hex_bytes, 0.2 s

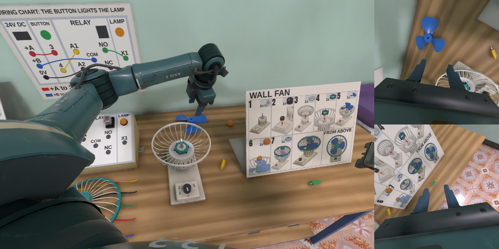R 418 327 223, 36 79 50, 82 0 -58, 36. L 30 369 521, -16 95 28, 36 32 -87, 52. Base. Head 34 41. Camera 544, 0 66 75, 100 0 0

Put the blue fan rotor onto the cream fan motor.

800800800800800800ABE8717C68BC8798094ED876800800800800800
